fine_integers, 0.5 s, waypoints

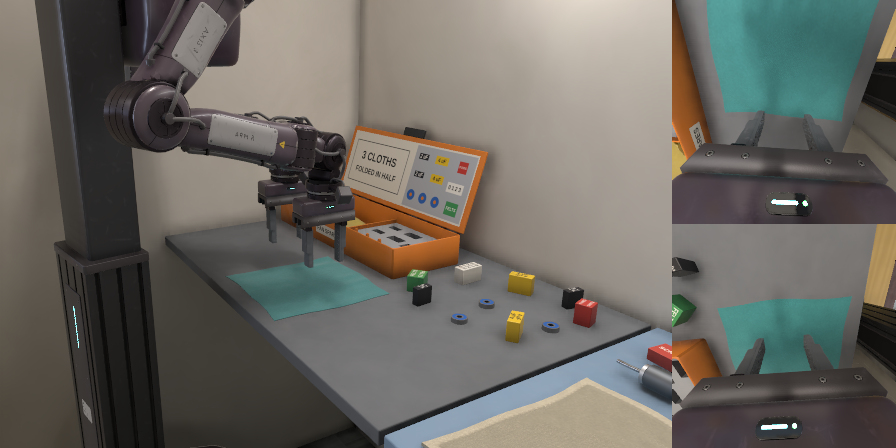R 236 -208 885, 1 0 -100, -98 19 0, 55. L 268 -42 885, 0 0 -100, -98 19 0, 55. Base. Camera -460 -1048 1278, 63 73 -29, 76 -65 1
23560,-20764,88549,-19998,24169,-36,5538,26797,-4175,88504,-20036,24174,53,5520,0,0,0

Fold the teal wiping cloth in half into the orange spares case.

23135,-21738,87384,-20011,24237,21,5538,26368,-5138,87329,-20066,24197,53,5519,-7,-20,1
